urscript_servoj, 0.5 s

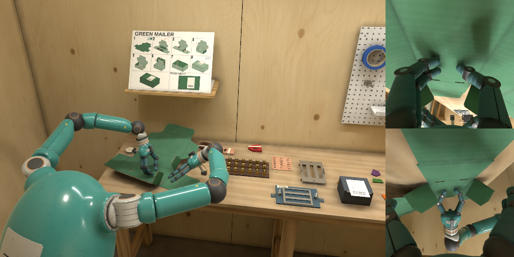R joints 100 69 -65 77 -41 74 19, 574 -139 879, -15 77 -62, -99 -11 9, 126, tips 0 -102 126, 12 102 129, -12 101 129. L joints 129 50 -96 85 -59 62 55, 557 4 840, -6 -35 -93, 100 0 -6, 30, tips 0 21 143, 12 -26 144, -12 -25 146. Torso joints 340. Base. Camera -609 -904 1863, 76 44 -47, 49 -87 -2
servoj([1.7468, 1.2090, -1.1358, 1.3492, -0.7096, 1.2845, 0.3360]) # right
rq_move(0) # right
set_thumb([0.000, -0.102, 0.126]) # right
set_index([0.012, 0.102, 0.129]) # right
set_middle([-0.012, 0.101, 0.129]) # right
servoj([2.2501, 0.8699, -1.6729, 1.4780, -1.0309, 1.0810, 0.9553]) # left
rq_move(195) # left
set_thumb([0.000, 0.021, 0.143]) # left
set_index([0.012, -0.026, 0.144]) # left
set_middle([-0.012, -0.025, 0.146]) # left
set_torso([0.340])
set_base([0.000, 0.000, 0.0000])

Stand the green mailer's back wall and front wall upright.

servoj([1.7307, 1.0563, -1.1503, 1.2747, -0.7354, 1.2517, 0.2950]) # right
set_thumb([0.000, -0.102, 0.125]) # right
set_index([0.012, 0.102, 0.128]) # right
set_middle([-0.012, 0.102, 0.128]) # right
servoj([2.2269, 0.8587, -1.6833, 1.4745, -1.0409, 1.0617, 0.9506]) # left
rq_move(184) # left
set_thumb([0.000, 0.026, 0.146]) # left
set_index([0.012, -0.026, 0.147]) # left
set_middle([-0.012, -0.026, 0.146]) # left
set_base([0.000, 0.000, -0.0001])
